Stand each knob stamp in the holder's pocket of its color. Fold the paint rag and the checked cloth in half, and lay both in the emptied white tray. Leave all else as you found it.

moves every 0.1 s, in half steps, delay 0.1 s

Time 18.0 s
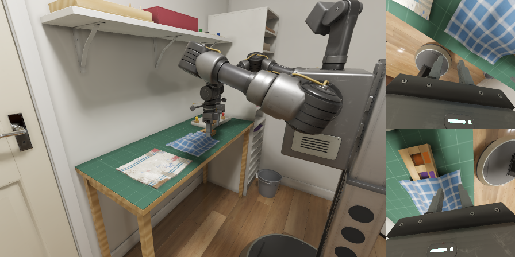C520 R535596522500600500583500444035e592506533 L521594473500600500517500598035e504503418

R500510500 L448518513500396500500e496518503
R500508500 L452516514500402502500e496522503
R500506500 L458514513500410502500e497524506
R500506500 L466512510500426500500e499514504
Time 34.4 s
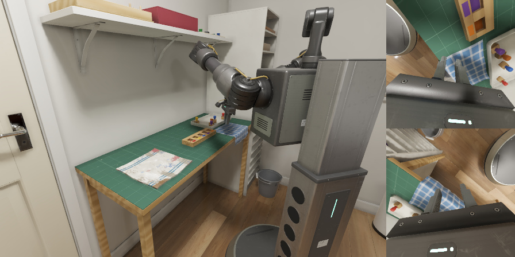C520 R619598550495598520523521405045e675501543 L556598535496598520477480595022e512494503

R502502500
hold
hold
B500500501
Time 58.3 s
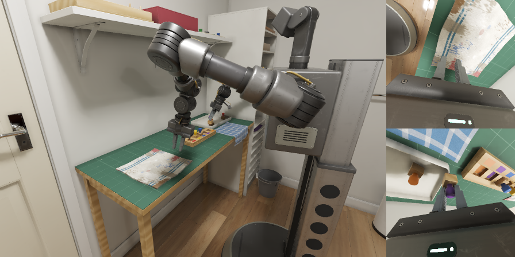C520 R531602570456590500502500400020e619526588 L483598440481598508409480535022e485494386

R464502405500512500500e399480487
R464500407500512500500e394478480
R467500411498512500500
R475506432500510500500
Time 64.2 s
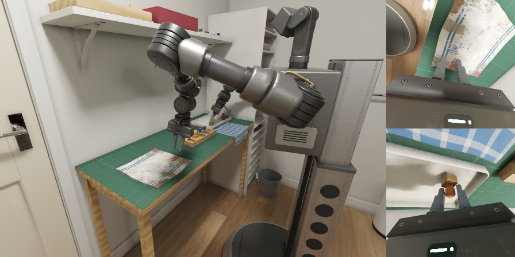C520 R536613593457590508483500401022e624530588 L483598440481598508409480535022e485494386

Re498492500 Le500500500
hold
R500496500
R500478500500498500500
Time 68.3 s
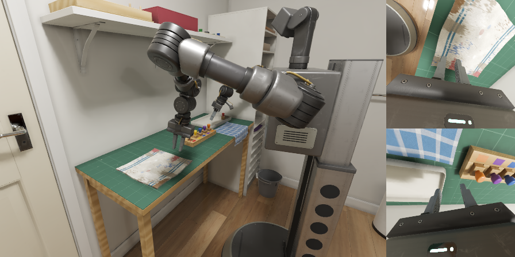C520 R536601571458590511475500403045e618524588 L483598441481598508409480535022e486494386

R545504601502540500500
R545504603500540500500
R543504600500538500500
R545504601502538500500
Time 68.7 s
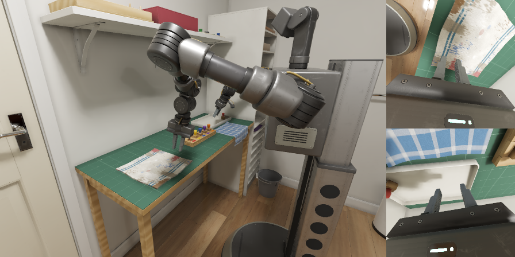C520 R545601593462590522449500414045e629527587 L483598440481598508409480535022e486494386

R546504599502538500500
R546504599502540500500
R545504601500540500500
R547504601500540500500
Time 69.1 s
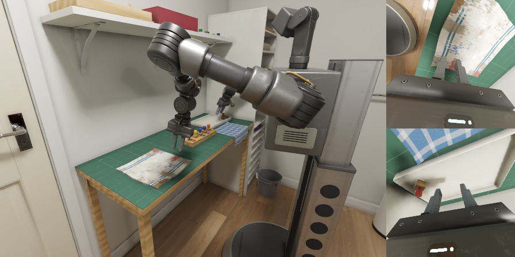C520 R555602613470590532427500431045e635529586 L483598440481598508409480535022e486494386

R548504599500538498500e496496499
R541502586502534498500e490494501
R531500569502528500500e488494502
R520502545502518500500
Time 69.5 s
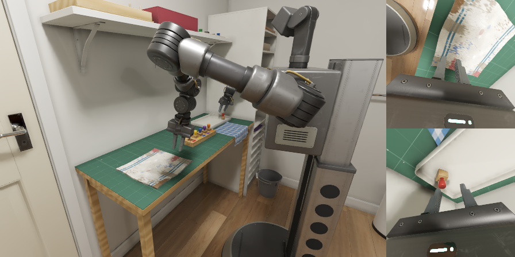C520 R564603633479590538412500452045e635529586 L483598441481598508409480535022e485494386

R507500521502508500500
hold
hold
R500498498
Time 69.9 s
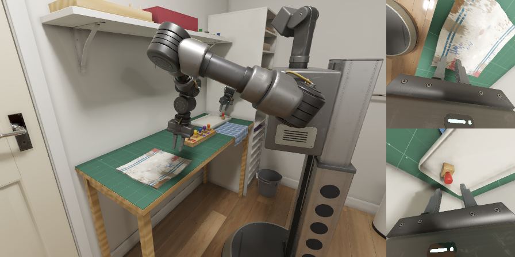C520 R566603637482590540409500458045e634529587 L483598440481598508409480535022e485494386

R500510498
R502528498
R502542498
R502546498498498500500
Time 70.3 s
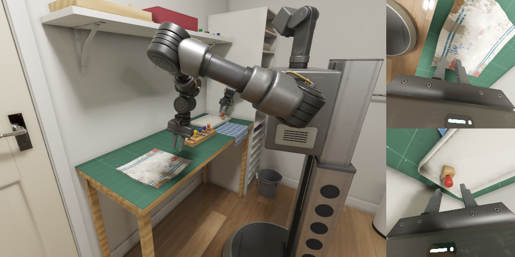C520 R566607637481590540409500458045e634529587 L483598440481598508409480535022e485494386

R502534498
R502516500
R500502500
hold
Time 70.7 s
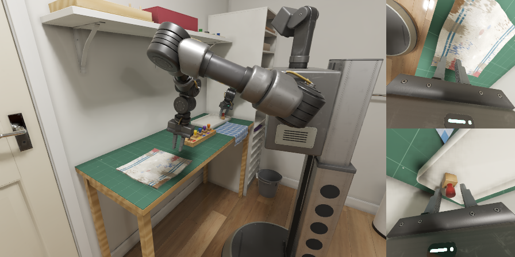C520 R567613637481590539410500457045e633531587 L483598440481598508409480535022e485494386

R500498498500500500460
R500500500500500500460
R500500500500500500460
hold
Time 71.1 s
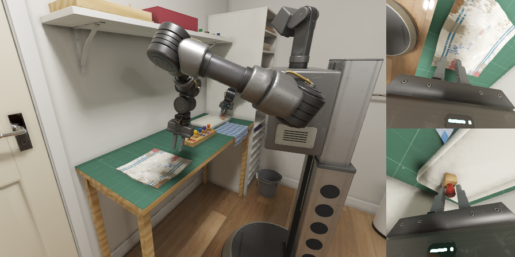C520 R567613637481590539410500457021e633531587 L483598440481598508409480535022e485494386

hold
hold
R500484500500498500500
R498458500500494500500
R498428498500490500500
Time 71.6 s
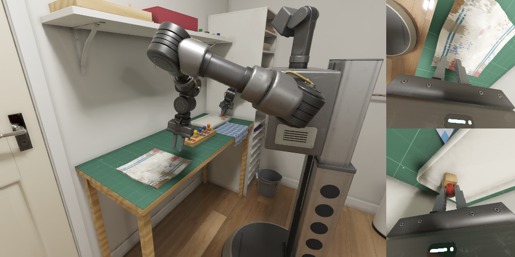C520 R567612636481590539410500456020e634530587 L483598440481598508409480535022e485494386

R499404496500486500500
R487408476500484500500
R467436441500480500500
R451468415500478500500
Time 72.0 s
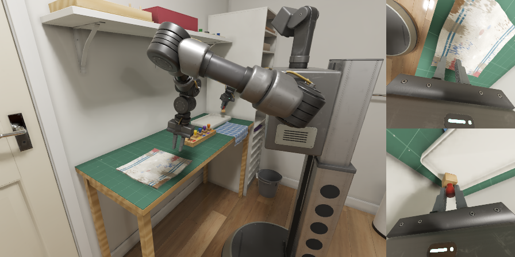C520 R566595635477590537415500448020e637528586 L483598440481598508409480535022e485494386

R442488402500478500500
R441498396500478500500e471484502
R443502394500478500500e465480504
R441500394498478500500
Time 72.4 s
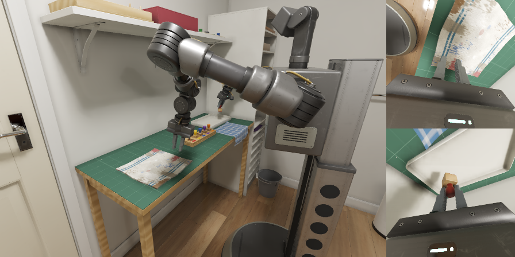C520 R555591616472590534423500436020e634526587 L483598440481598508408480535022e485494386

R443500396498480500500
R441500396498480500500
R443502396498478500500
R443502396498478500500
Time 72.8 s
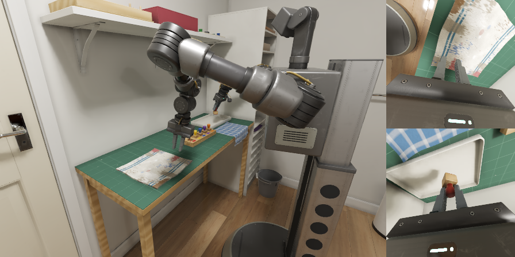C520 R543591594467590529434500425020e623522587 L483598440481598508409480535022e486494386

R443500396500478500500e420474494
R443498396500480500500e413470489
R445498398500480500500
R445500396498478500500
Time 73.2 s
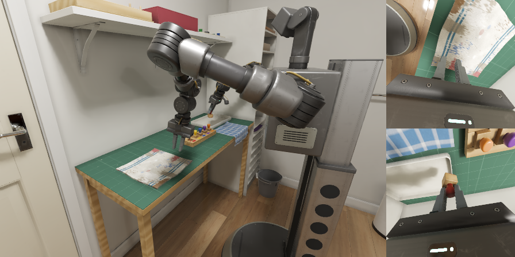C520 R531591573463590524446500416020e607517586 L483598440481598508409480535022e486494386

R445500396498478500500
R445500396500480500500e400468463
R443500396500480500500e401458455
R443498396500478500500e404466449
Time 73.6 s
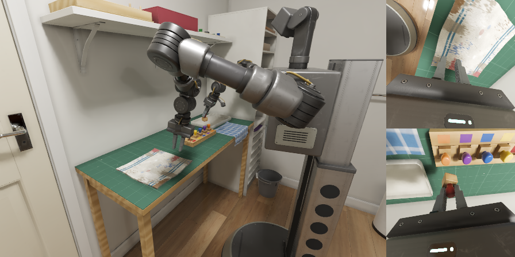C520 R519591552460590518459500409020e587513581 L483598441481598508409480535022e486494386

R443500396500478500500e408484448
R445500396498478500500e412490444
R445500398498478500500e419490441
R446500400500480502500
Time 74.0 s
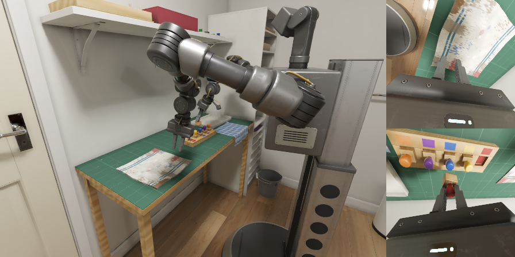C520 R507591530458590512474500404020e567508569 L483598440481598508408480535022e485494386

R448504404500480502500
R460518422500482500500
R475540456500486500500
R490554483500490502500
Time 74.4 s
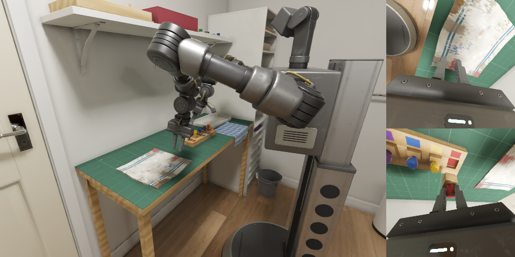C520 R497592511457590506487500401020e552508557 L483598440481598508408480535022e485494386

R499556496498492502500
R502542500
R502520500500498500500
hold
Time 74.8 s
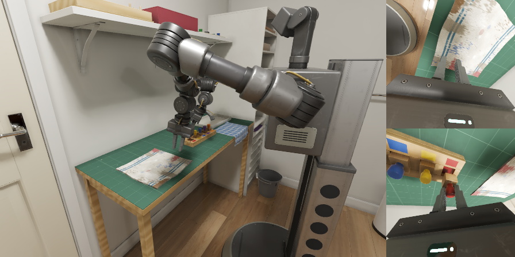C520 R495603509456590503493500400020e550517557 L483598441481598508409480535022e485494386

hold
hold
R500512502
R502524502
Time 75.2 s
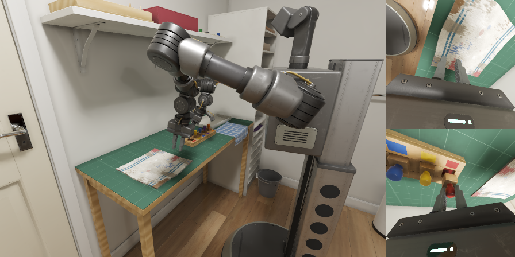C520 R496604508456590503494500400020e550518557 L483598440481598508409480535022e485494386

R502530502
R502526500
R500514500
R500506500
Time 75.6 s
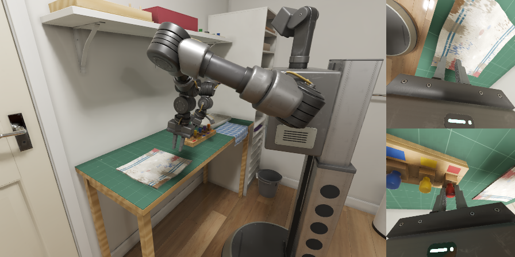C520 R496609509456590503493500400020e549522558 L483598440481598508408480535022e485494386

hold
hold
R500500500500500500525
hold
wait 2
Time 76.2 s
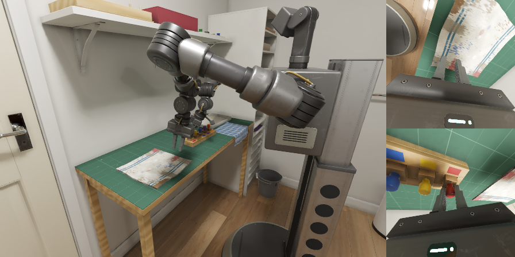C520 R496609509456590503494500400020e549522558 L483598440481598508409480535022e485494386

hold
hold
R500490500
R500474500
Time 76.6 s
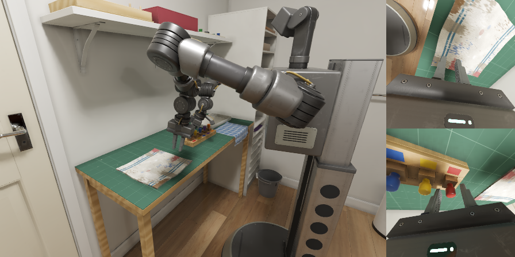C520 R496609509456590503493500400045e549522558 L483598440481598508409480535022e485494386

R500452500
R500436498
R493444489500492498490 L491500495500502498513
R484470472499480492500 L473500488499504496500
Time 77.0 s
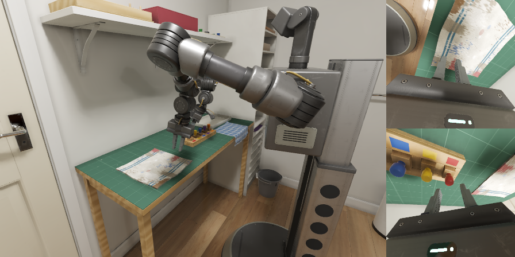C520 R496599509456590503494500400045e551516558 L483598440481598508409480535022e485494386

R473494458500470486500 L458502482497506496500
R470504454502468484500 L452502482497506496500
R472504454502466486500 L452502482497506494500
R474500454502466486500 L454500482499506494500
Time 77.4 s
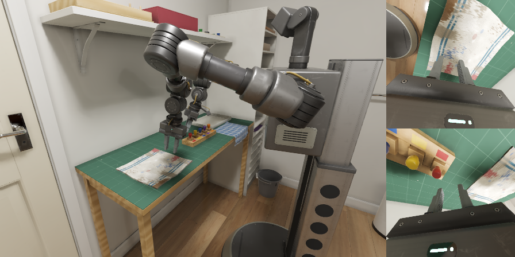C520 R490598500465594495515500401035e547514553 L474598437485599506409484539035e484496382

R473500456504466486500 L454500482499506496500
R471502456504466486500e465488445 L454500482497506496500
R471502456506466489500 L452502482497506494500e493516489
R473500456506466489500 L454502484497506494500e492522487
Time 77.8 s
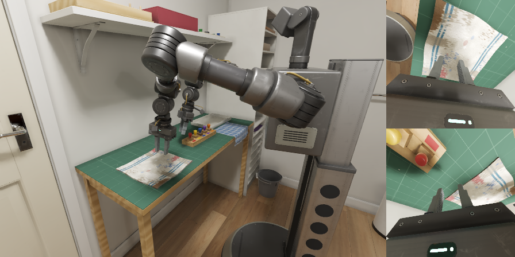C520 R485598491477597490538500408035e540513544 L465598433490599505411489543035e483497378

R473502456508468487500 L454502482497506496500
R473502458508468487500 L454500482497508496500
R473502460507468489500 L454500482497508496500e494518499
R473500460509466491500 L456500484497506496500e492524501
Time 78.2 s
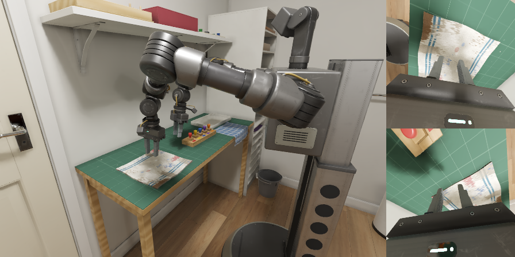C520 R479598482488599491559500419035e533512529 L455599430494600503413493548035e482501377

R471502460511466491500 L454500482497506496500
R471502460511466489500 L452500482497506496500
R475502462509470491500 L456502482497506496500e496520516
R474500464509472493500 L462500485497506496500e496522516
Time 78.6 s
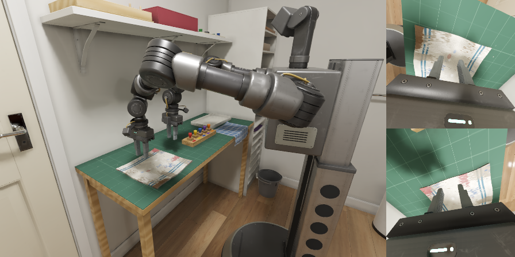C520 R473599474497600496577500436035e527511510 L445599426498600501415498552035e481505378

R481498475506478497500 L473500490
R492498487504488499500 L486500496
hold
hold
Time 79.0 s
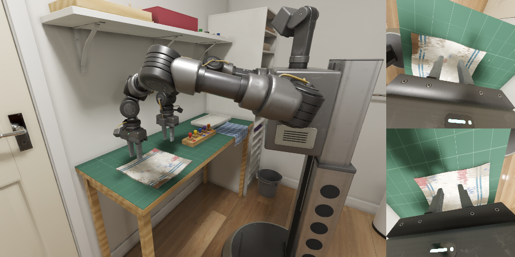C520 R470599470500600500585500447035e525512495 L441599424500600500416500554035e480508381

hold
hold
R500526500 L498526498
R500556500 L498554498
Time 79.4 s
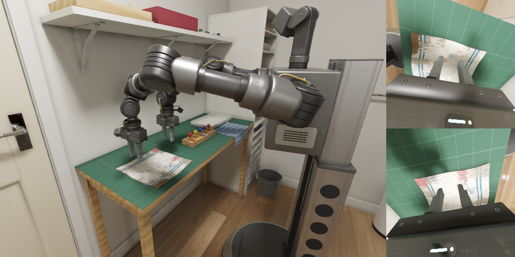C520 R470599470500600500584500446035e525512495 L441599424500600500416500554035e480508381

R500580500 L498578498
R498584500 L498584498e490566503
R500572500 L500572498e492560501
R500552500 L502552498500500500500
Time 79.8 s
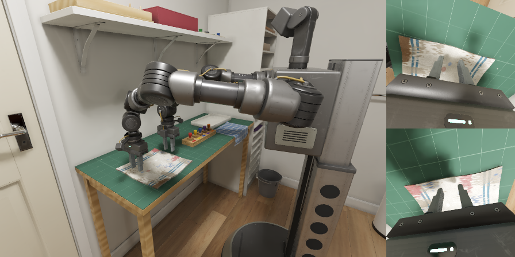C520 R470615470500600500584500446035e524522494 L440615424500600500416500554035e478518382

R502536500 L502534500
R502526500 L502526500
hold
hold
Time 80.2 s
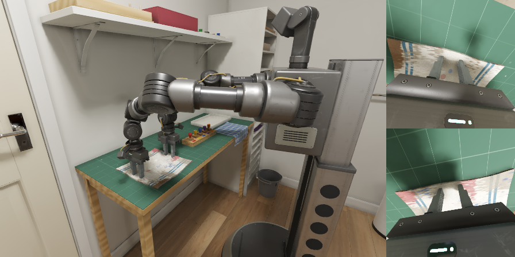C520 R470622470500600500584500446035e523529493 L441622424500600500416500554035e478525382

R500486502 L500486500
R500466502 L500466500
R500442500 L500442500
R502432498 L502432500
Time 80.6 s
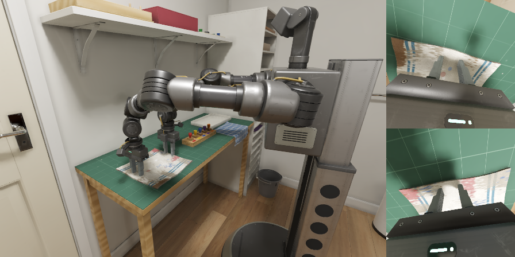C520 R470618470500600500584500446035e523527494 L440618424500600500416500554035e478523382

R502438500 L500438500
R500456500 L500456500
R498478500 L500478500
hold
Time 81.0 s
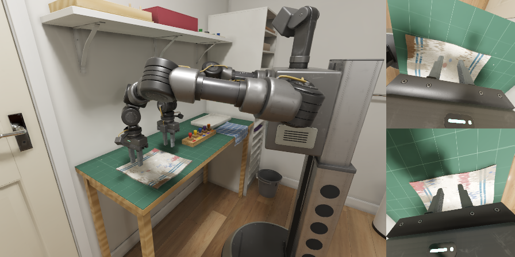C520 R470606470500600500584500446035e524518495 L441606424500600500416500554035e479515380

L500500500
hold
R502502500 L500502500
R502520500500502500500 L502520500
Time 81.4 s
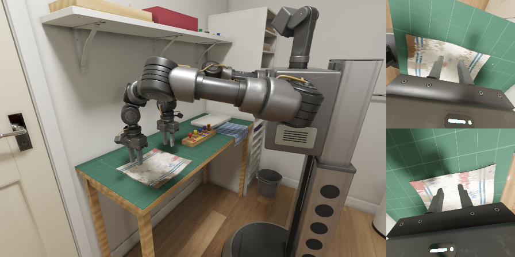C520 R470606470500600500584500446035e524518495 L440606424500600500416500554035e479515380

R502540500e498518500 L502540500
R500554500e497530496 L500556500
R500556500 L498558500
R502548500 L500546500
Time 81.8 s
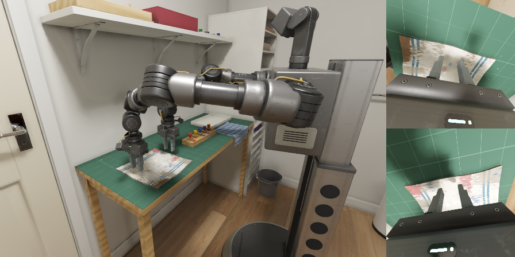C520 R470614470500600500584500446035e524522494 L441615424500600500416500554035e478519381

R502532500 L502532500
R500520500 L502522500
R500518500 L502516500
L500510500
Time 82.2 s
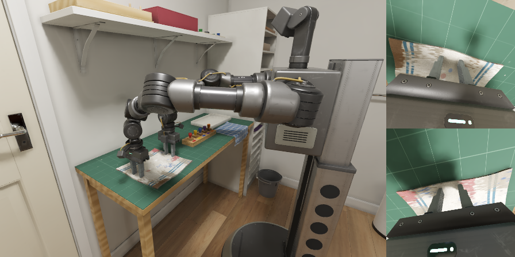C520 R470621470500600500584500446035e523528494 L441621424500600500416500554035e478525382

R500504500
hold
hold
R500484500 L500484500
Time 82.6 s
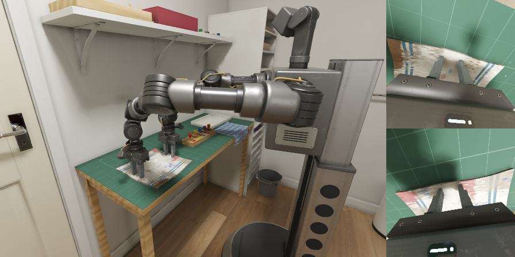C520 R470622470500600500584500446035e523528493 L441622424500600500416500554035e478526382

R500464500 L500464500
R500442500 L500442502e503458492
R502434500 L502432500e505452493
R502438500 L500438500e507454495
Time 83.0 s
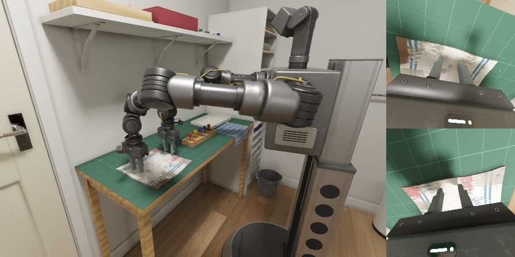C520 R470614470500600500584500446035e524524494 L441614424500600500416500554035e478521381

R500456500 L500456498500500498500
R500476500 L498478500
hold
hold
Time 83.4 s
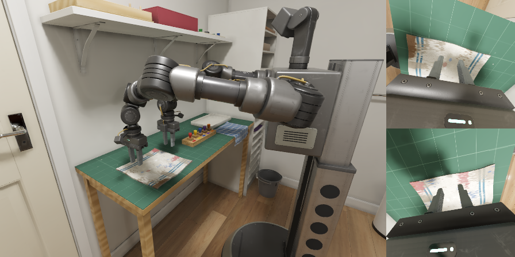C520 R470606470500600500584500446035e524517495 L440606424501600500416500554035e479514380

L502500500
R500500500
R500504500 L500502500
R500520500 L500520500
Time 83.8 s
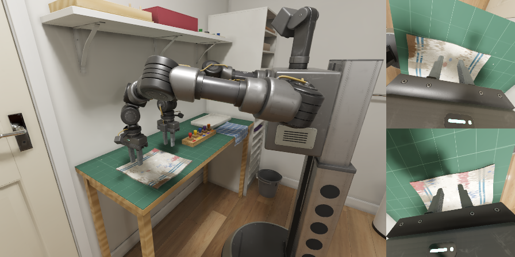C520 R470606470500600500584500446035e524517495 L441606424501600500416500554035e479514380

R500540502 L502540500500500502500
R500556502 L502554500
R498558502 L500558500
R498548500 L500548502
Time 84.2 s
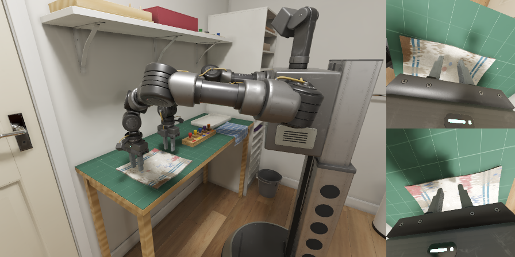C520 R470615470500600500584500446035e524522495 L441614424500600500416500554035e478519381

R500532498 L500532500
R502522500 L500522500
R502518500 L502518500
hold
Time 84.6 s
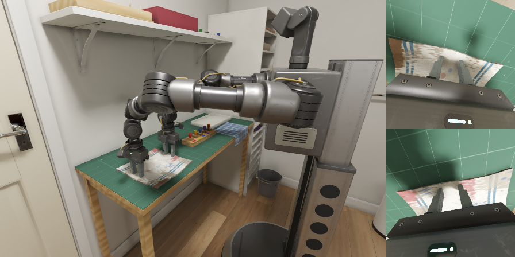C520 R470621470500600500584500446035e523528494 L441621424500600500416500554035e478524382

R500504500
hold
hold
R500504500500500500490 L500502500500500500490
R500504500500500500490 L500502500500500500490
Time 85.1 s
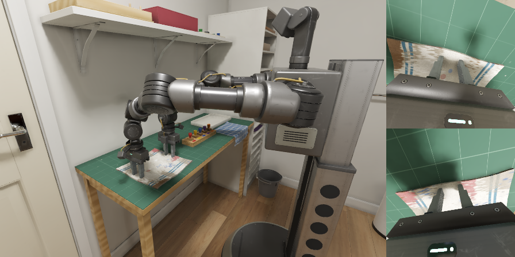C520 R470622470500600500584500446035e523529493 L441622424499600500416500554035e478525382

R500502500500500500490 L500502500500500500490
R500502500500500500497
hold
hold
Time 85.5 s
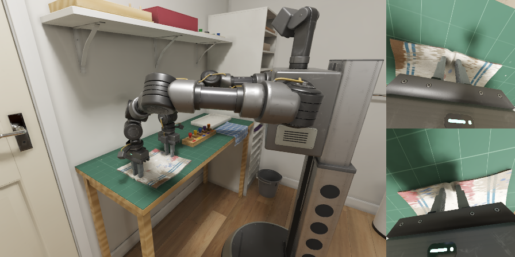C520 R470622470500600500584500446023e523529493 L441622424499600500416499554023e478525382

R500504500500500498490 L500502500500500500490
R500504500500500498490 L500502500500500500490
R500504500500500500494 L500504500500500500493
R500504500500500500494 L498502500500500500493
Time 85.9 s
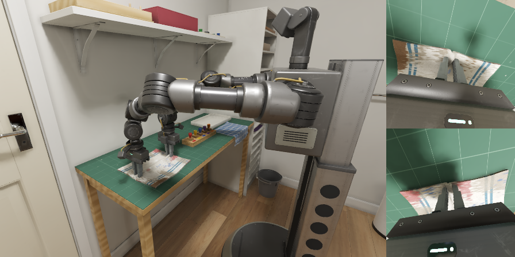C520 R470622470500600500584500446013e523529493 L441622424499600500416499554013e478525382

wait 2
L500502500
hold
R500500500 L500498500
R500486500502500502500 L500484500502500502500
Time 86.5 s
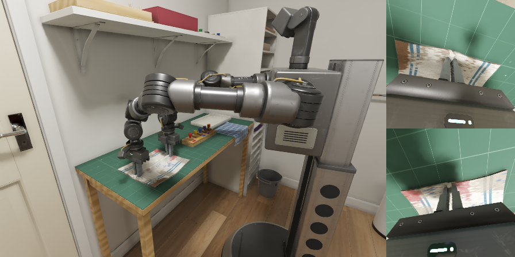C520 R470622470500600501584500446008e523529493 L441622424499600500416499554005e478525382

R500468500503500506500 L498468502503500504500
R498450502507500511500 L496450501507500509500
R498438504508500513500 L498438504510500513500
R493424507514500520500 L494424503513500522500e506446440
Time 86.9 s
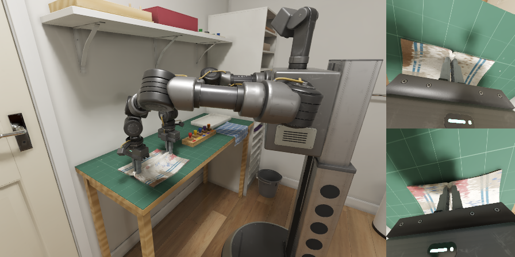C520 R470616470496600503584505446008e524524495 L440616424496600502416496554005e478521378

R489414507517500526500 L491414507517500526500e510442435
R487406508518498529500 L489406509518500529500
R488406515518498529500 L490406513518500531500
R488414529516496528500e518430514 L495414526516496528500
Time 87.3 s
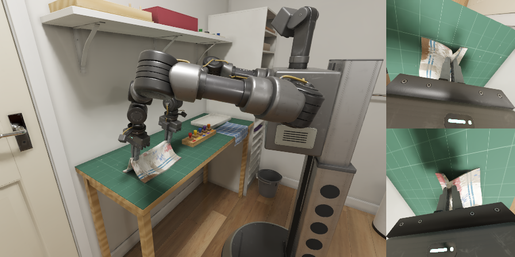C520 R468599471479597514582525448008e526510499 L439599425479597514418475552005e479510365

R486428545515492524500 L501428542515492524500
R488448563512490518500 L507448557512490518500
R489468571507488511500 L512468566507488511500
R490482577503486508500 L515482569505486507500
